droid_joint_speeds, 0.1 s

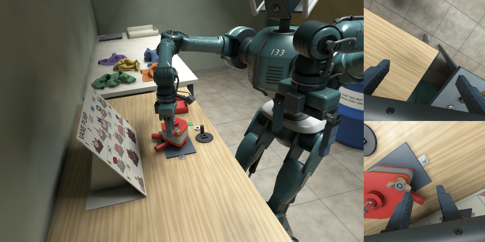R joints 103 18 -105 82 -76 82 -83, 505 -59 122, 0 -1 -100, 59 81 -1, 40. L joints -16 125 26 97 124 -92 21, 405 389 290, 0 0 -100, 0 100 0, 110. Torso joints 352. Base. Camera 850 689 624, -41 -77 -49, -86 50 -8

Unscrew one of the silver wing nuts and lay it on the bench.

[0.16, -0.09, -0.13, 0.44, 0.11, -0.18, 0.46, 0.64, 0.01, -0.01, 0.00, 0.01, 0.00, 0.00, 0.00, 0.00, 0.001, 0.000, 0.000, 0.00]
